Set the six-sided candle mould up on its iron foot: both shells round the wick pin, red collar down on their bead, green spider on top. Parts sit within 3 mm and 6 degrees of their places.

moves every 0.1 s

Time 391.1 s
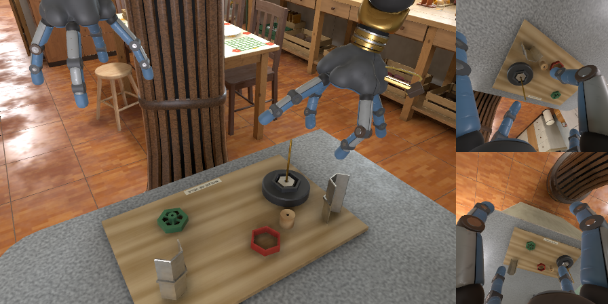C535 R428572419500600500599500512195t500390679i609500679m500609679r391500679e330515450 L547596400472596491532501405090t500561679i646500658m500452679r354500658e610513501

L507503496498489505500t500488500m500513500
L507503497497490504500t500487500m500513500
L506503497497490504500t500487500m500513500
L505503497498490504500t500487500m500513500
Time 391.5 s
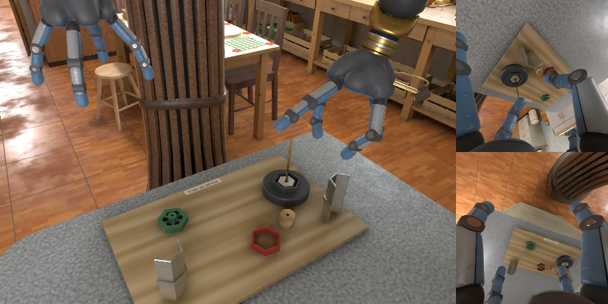C535 R428572419500600500599500512195t500390679i609500679m500609679r391500679e330515450 L550598398467593483547501412059t500545679i646500658m500467680r354500658e613516506

L505504498498491503500t500487499m500512499
L504504498497492503500t500487500m500507499
L504505498497493503500t500488500m500505499
L504505499498493502500t500488500
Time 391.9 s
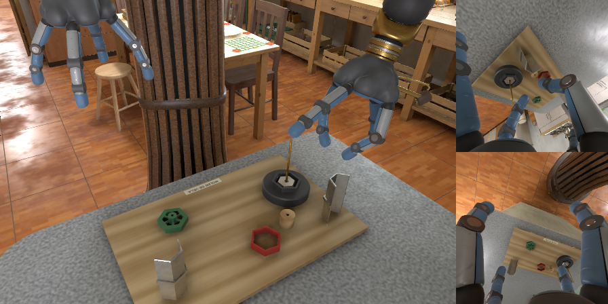C535 R428572419500600500599500512195t500390679i609500679m500609679r391500679e330515450 L552600396465591476558501419032t500529679i646500658m500478679r354500658e615518510

L503506499498493502500t500499499i500500501m500505499r500500501
L502507499498494502500t500496497i496500504m500510496r504500504
L501507499498495501500t500499500i501500500m501500500r499500500
L501507499499496501500t500493499i498500502m500504498r502500502
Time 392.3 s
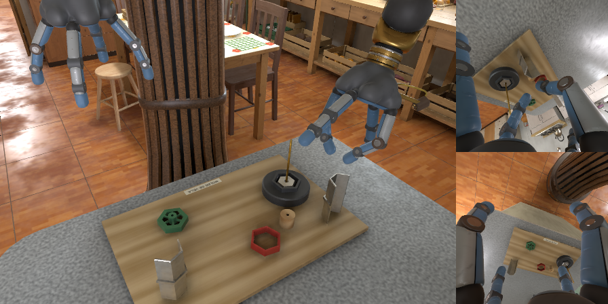C535 R428572419500600500599500512195t500390679i609500679m500609679r391500679e330515450 L554604395465589470565500424019t500523677i644500659m500485677r356500659e616520512

L501507500499497501500t500491497i496500503m500508495r504500503
L501507501t500500501i501500499m500496502r499500499
L500506501499499500500t500502502i504500496r496500496
L499505501t500504503i505500496r495500496
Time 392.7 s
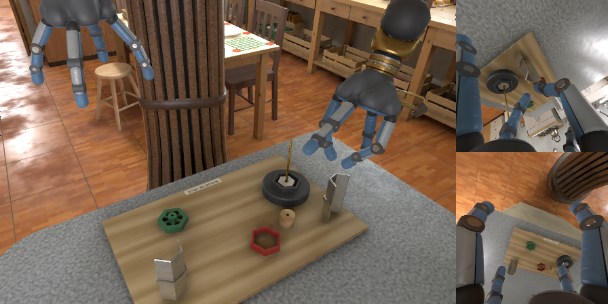C535 R428572419500600500599500512195t500390679i609500679m500609679r391500679e330515450 L554607395465588469568500426017t500520678i642500661m500483677r358500661e616522512

L499504501i505500496r495500496
L499502501
L499501501i502500498r498500498
Li502500498
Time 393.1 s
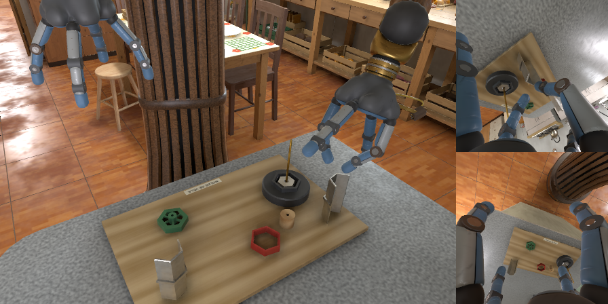C535 R428572419500600500599500512195t500390679i609500679m500609679r391500679e330515450 L554609395465588468568500426022t500521679i644500659m500480679r355500659e616522512

Lr498500498
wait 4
L498499501
hold
hold
hold
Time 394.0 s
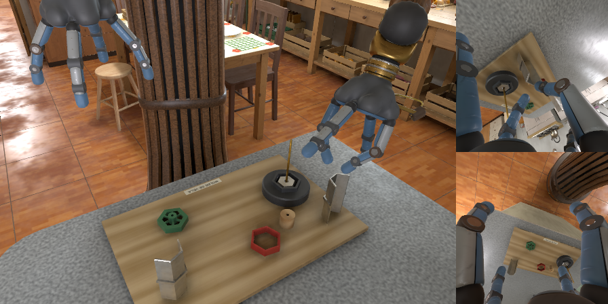C535 R428572419500600500599500512195t500390679i609500679m500609679r391500679e330515450 L554609395465588468568500426022t500521679i644500659m500480679r356500660e616522512

L499502501500499500500
L499506501
L499511500
L500514500
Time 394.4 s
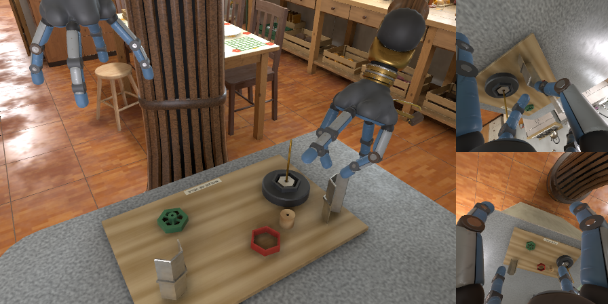C535 R428572419500600500599500512195t500390679i609500679m500609679r391500679e330515450 L554613394466588468568500427022t500521679i644500659m500480679r356500660e616524511

L500514500
L499512501
L499508501
L499505501
